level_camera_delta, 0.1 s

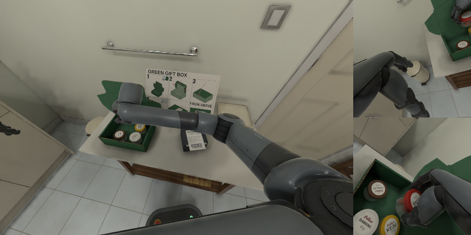R -251 434 399, 3 98 20, -88 -7 46, 50, tips 17 12 124, 26 77 125, 6 79 124, -13 42 57. L -526 312 161, 0 100 0, 14 0 -99, 96, tips 17 13 122, 29 -106 123, 6 -107 125, -13 -40 67. Base. Head -8 48. Camera 579, 0 74 67, 100 0 0

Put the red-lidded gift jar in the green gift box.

R456513520501506500485t501517498i499492499m500491498r500499501 L500500500500500500500t500500500r500500500 B500500500
